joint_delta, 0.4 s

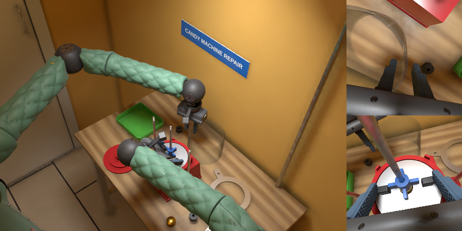R joints 100 32 -98 133 45 -92 -79, 666 -6 149, 77 0 -64, 0 -100 0, 99. L joints 98 31 -97 92 96 -86 -100, 834 66 98, 0 0 -100, -32 95 0, 29. Torso joints 444. Base. Camera 206 -578 1121, 44 53 -73, 77 -63 1

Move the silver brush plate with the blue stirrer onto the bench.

R540504544494567490472488 L500500500501500500500500 B500500500
